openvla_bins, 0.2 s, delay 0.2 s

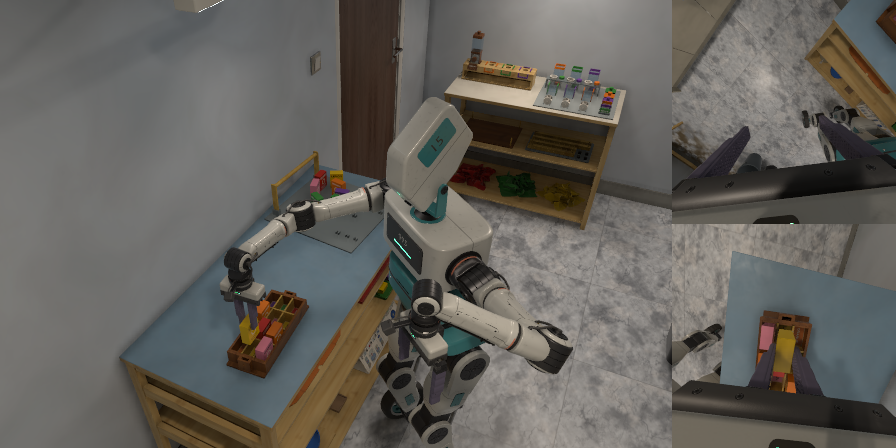R -271 306 1761, 3 79 61, -92 -22 32, 29. L 195 357 1338, 2 79 61, -41 -55 73, 128. Base. Camera 1481, -2 -79 -61

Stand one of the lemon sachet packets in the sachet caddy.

128 128 128 128 128 128 53 128 128 128 128 128 128 255 128 128 128
